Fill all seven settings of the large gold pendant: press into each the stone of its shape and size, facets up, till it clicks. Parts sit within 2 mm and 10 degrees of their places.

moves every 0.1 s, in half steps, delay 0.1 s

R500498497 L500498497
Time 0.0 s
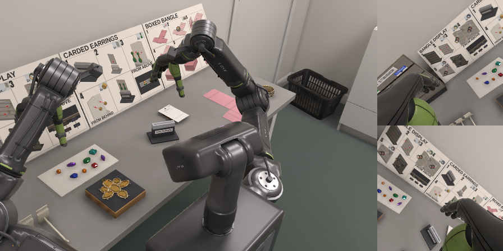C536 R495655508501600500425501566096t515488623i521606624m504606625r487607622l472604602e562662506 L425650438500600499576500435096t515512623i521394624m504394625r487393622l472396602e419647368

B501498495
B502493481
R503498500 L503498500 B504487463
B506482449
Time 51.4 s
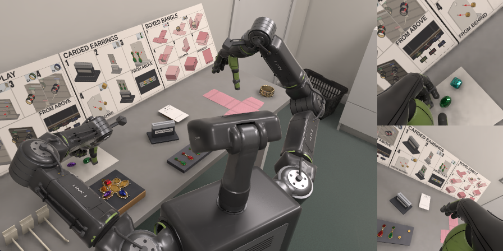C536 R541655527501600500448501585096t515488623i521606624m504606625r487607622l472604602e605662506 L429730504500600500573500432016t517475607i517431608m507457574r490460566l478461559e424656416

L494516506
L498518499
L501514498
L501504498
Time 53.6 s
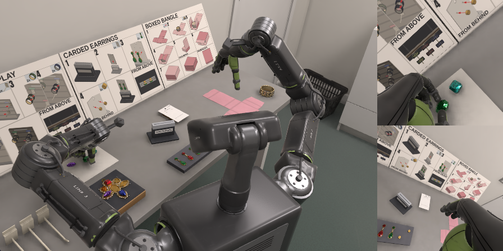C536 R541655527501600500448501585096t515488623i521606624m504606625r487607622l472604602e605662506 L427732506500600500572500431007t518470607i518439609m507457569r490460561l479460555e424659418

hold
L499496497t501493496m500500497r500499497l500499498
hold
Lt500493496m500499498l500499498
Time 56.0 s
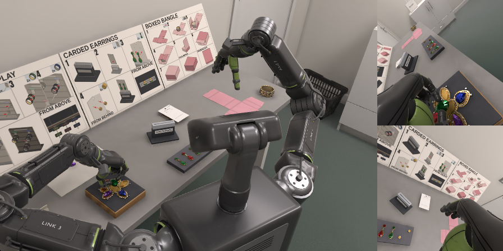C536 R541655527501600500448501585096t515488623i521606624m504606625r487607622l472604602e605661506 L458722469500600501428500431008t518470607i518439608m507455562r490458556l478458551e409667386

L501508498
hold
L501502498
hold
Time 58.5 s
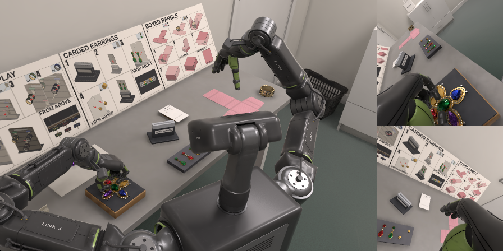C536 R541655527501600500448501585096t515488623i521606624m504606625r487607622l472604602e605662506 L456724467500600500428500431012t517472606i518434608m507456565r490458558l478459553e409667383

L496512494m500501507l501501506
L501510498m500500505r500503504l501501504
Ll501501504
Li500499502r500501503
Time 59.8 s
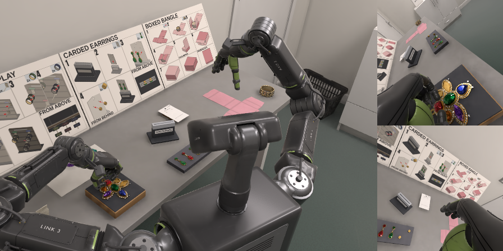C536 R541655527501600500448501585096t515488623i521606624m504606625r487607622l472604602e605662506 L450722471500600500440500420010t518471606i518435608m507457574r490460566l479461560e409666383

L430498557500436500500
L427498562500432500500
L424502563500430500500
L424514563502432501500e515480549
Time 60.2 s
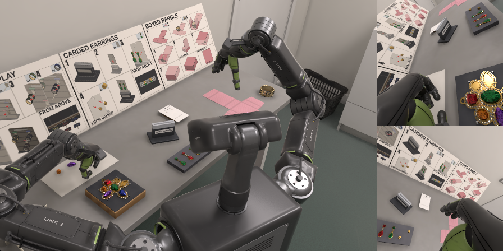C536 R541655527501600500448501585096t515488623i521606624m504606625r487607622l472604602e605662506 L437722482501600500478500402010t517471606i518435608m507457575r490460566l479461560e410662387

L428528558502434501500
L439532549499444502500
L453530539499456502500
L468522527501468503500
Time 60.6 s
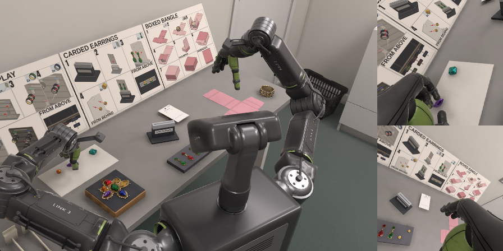C536 R541655527501600500448501585096t515488623i521606624m504606625r487607622l472604602e605662506 L420728496501600500530499404010t517471606i518435608m507457575r490460566l479461560e414660401

L480516515502480501500
L492516506
L498520499499498502500
L501514498
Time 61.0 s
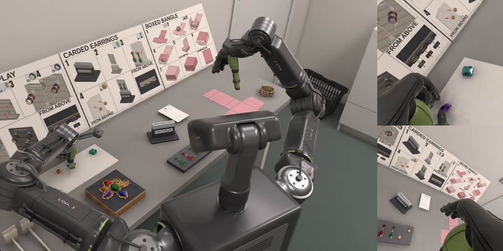C536 R541655527501600500448501585096t515488623i521606624m504606625r487607622l472604602e605662506 L416733500500600500541500409010t517471606i518435608m507457575r490460566l479461560e415662405

L501504498
hold
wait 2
Lt500495500i500505500
hold
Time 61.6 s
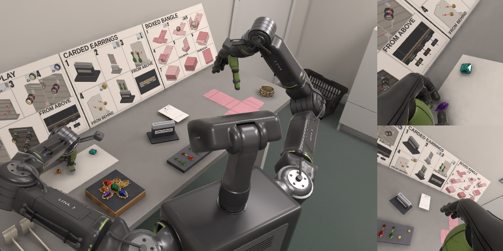C536 R541655527501600500448501585096t515488623i521606624m504606625r487607622l472604602e605662506 L416734500500600500542500409010t517471606i518435608m507457575r490460566l479461560e415663405

L501498496i500505500
Li501505500
Lt500499500i501505500
Lt500503500i501505500
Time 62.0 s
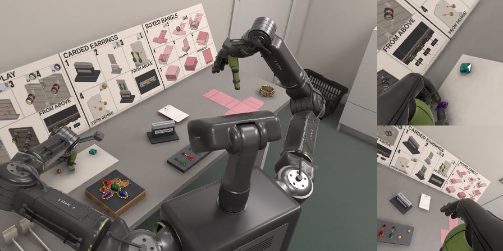C536 R541655527501600500448501585096t515488623i521606624m504606625r487607622l472604602e605662506 L416734499500600500542500409002t517466606i518441608m507457575r490460566l479461560e415663404

Lt500501499i500501499m500500499
Lt500497498i500503497m500500498r500500498l500500498
Lt501492496i501504496m500500497r500500497
Lt501493497i501506496m500500497l501500497
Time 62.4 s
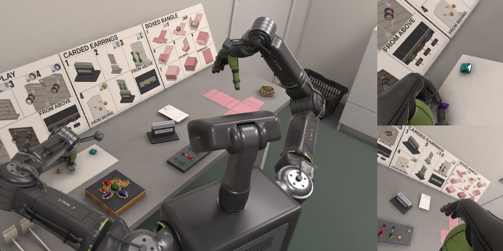C536 R541655527501600500448501585096t515488623i521606624m504606625r487607622l472604602e605662506 L416734499500600500542500409002t517467606i518443607m507457573r490460565l479461559e415663404

Lt501493497i502508496m500500497r500500497
Lt500495498i501508497m500500497r500500497l501499497
L501494498t500497498i501505498m500500497
L501488498t500498498i500504498m500500497r500500497l500500498e504488501
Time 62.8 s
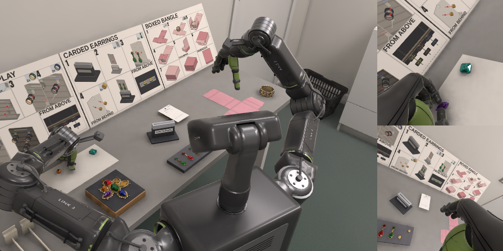C536 R541655527501600500448501585096t515488623i521606624m504606625r487607622l472604602e605662506 L416734499500600500542500409002t518466606i519443608m507457570r490460562l479461556e415663404

L501478498m500500497l500500498
L501470498m500500497r500499498
L501474498m500499498
L499486497
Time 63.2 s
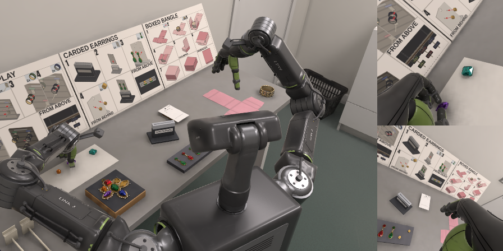C536 R541655527501600500448501585096t515488623i521606624m504606625r487607622l472604602e605662506 L416730500500600500542500409002t518466606i518443608m507457566r491459559l479460554e416660404

Lt499498499r499499499l500499499
hold
hold
L508492494500498500500
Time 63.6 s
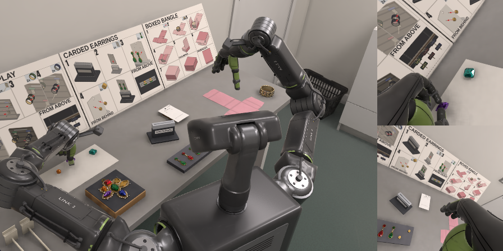C536 R541655527501600500448501585096t515488623i521606624m504606625r487607622l472604602e605662506 L416729499500600500542500409002t518466606i518443608m507456565r490459558l479459553e416660404

L518484489500496500500
L534472480500492500500
L549464472500488500500
L568468461500484500500
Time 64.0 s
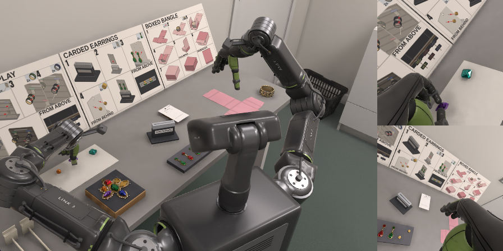C536 R541655527501600500448501585096t515488623i521606624m504606625r487607622l472604602e605662506 L420726497500600500545500411002t517467607i518443608m507456565r490458558l478459553e416657402

L583476452500480500500t500497498i501505498e514462496
L593486449498478499500t500496497i501506497m500500499r500499499l500500499e519462506
L595496447498476499500t500495497m500499498e522468518
L595500447498476499500t500494497i501507496r500499498l500499499e525472527
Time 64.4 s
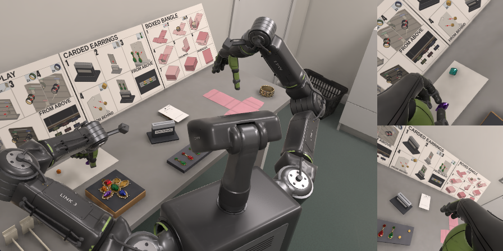C536 R541655527501600500448501585096t515488623i521606624m504606625r487607622l472604602e605662506 L437720488500600501557501418002t517466607i518443608m507456565r490458558l478459553e419649401

L593500449498478499500t501493496i502508495l500499499e530472535
L580504455498480499500r500499499e530476537
L565508463498484499500e530484537
L544508475498490499500i501508496
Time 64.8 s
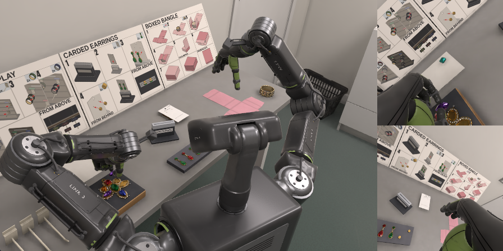C536 R541655527501600500448501585096t515488623i521606624m504606625r487607622l472604602e605662506 L457721477500600501570501429003t517466607i519443608m507455563r490457556l478458551e425644408

L527506484498494499500t500494497i500507497m500500499
L511508491t500494496i501507496
L503510497t500495497i501506497
L501508498t500498498i501504498
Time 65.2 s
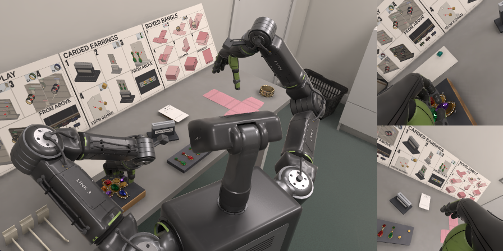C536 R541655527501600500448501585096t515488623i521606624m504606625r487607622l472604602e605662506 L464723474500600500574500433003t517466607i518443608m507455562r490457556l478458551e428643413

Lm500500501r500500501
Lm500501502r500501501l501501501
hold
hold
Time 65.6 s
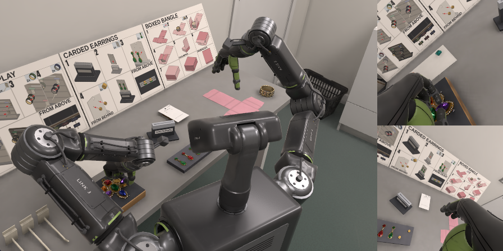C536 R541655527501600500448501585096t515488623i521606624m504606625r487607622l472604602e605662506 L464724474500600500574500433002t517466606i519443608m507455564r490457557l478459552e428643413

L497504497500494500500
L497508497500492500500
L499512497500494500500
L499512497
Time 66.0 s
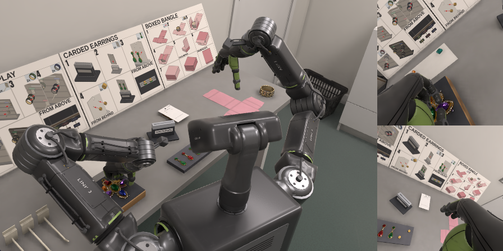C536 R541655527501600500448501585096t515488623i521606624m504606625r487607622l472604602e605662506 L464726474500600500577500436002t517466606i519443608m507456564r490458557l478459552e429644415

L499508497
Lt500497498i501505497
Lt500496498i501506497
Li501507497m500499499r500499499l500499499
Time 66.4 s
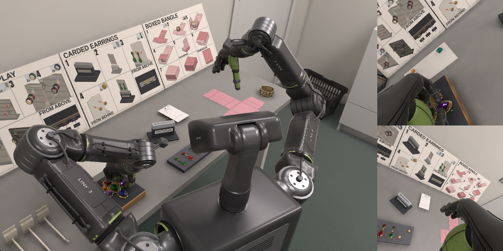C536 R541655527501600500448501585096t515488623i521606624m504606625r487607622l472604602e605662506 L464726474500600500577500436002t518466606i519442608m507456564r490458557l478459552e429645415

Li501505498
L499500497t500499499i500502499m500500499r500500499l501500500
L499498497t500501500i500499500m500501501r500501501l500501501
Lt500503500i500497500r500501501
L499496497
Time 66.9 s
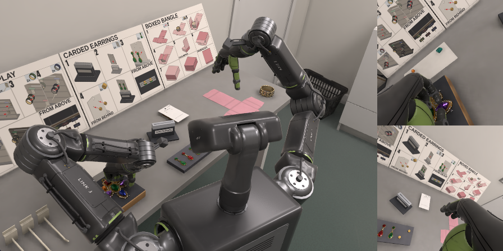C536 R541655527501600500448501585096t515488623i521606624m504606625r487607622l472604602e605662506 L464726474500600500577500436004t518467606i519442608m507456564r490458557l478459552e429645415

L499490496t500501500i500496500m500500502r500500501l500500501
L502482494i499498500m500501505r500502503l500500502
L508486490m500500506r500501506l501503503
L513494485m499500506l501501505
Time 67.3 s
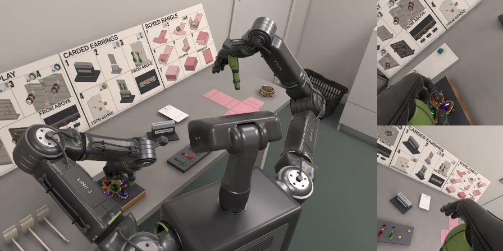C536 R541655527501600500448501585096t515488623i521606624m504606625r487607622l472604602e605662506 L464724473500600500577500436006t518469606i518438608m507457567r490459559l478459553e429644414

L509506491m499500505r500500504l501501504
L504514495
Lm500500502r500500502l500500502
L501506496i500499501r500500502l500500502
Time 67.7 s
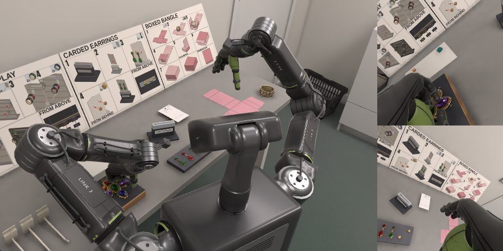C536 R541655527501600500448501585096t515488623i521606624m504606625r487607622l472604602e605662506 L465725472499600500577501436006t518469606i518439606m506457573r490460564l479461558e429644415

Li500499502
hold
L501504496t500503500i499495502e503498503
L501494496i499494503m500500501e503490497
L501484498i498493503
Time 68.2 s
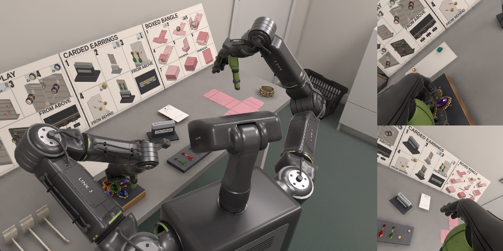C536 R541655527501600500448501585096t515488623i521606624m504606625r487607622l472604602e605662506 L465725472500600500577500436008t518470606i518438606m506457574r490459566l479461560e429644415

L492484499
L482488503i500500499
L466492508501502498500i501502499
L447492514503504499500
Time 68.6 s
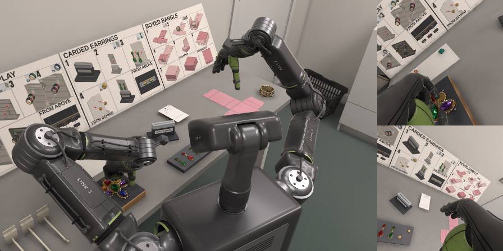C536 R541655527501600500448501585096t515488623i521606624m504606625r487607622l472604602e605662506 L462723473500600500577500436012t518472606i517433608m506457574r490459566l479461560e427643411

L428494520502506501500
L412496524500508500500e470516456
L402498529500510500500e470518456
L399498530502510501500e473522461
